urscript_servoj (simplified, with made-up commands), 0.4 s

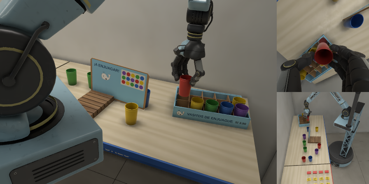R joints 3 44 24 98 -24 43 -53, 732 169 195, 0 0 -100, 7 100 0, 51, tips 0 -36 175, 30 32 177, 0 39 178, -30 32 177. Torso joints 628. Base. Camera 47 -386 584, 53 70 -49, 82 -58 5
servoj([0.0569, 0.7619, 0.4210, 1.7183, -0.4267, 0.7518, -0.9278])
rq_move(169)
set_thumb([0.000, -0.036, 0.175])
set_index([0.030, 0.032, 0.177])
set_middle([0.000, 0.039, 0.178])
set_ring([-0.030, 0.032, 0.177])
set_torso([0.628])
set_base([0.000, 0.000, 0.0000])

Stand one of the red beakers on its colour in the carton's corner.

servoj([0.0666, 0.8419, 0.4061, 1.7147, -0.4244, 0.6743, -0.9223])
rq_move(194)
set_thumb([0.000, -0.031, 0.174])
set_middle([0.000, 0.030, 0.177])
set_ring([-0.030, 0.031, 0.177])
set_base([0.000, 0.000, 0.0002])
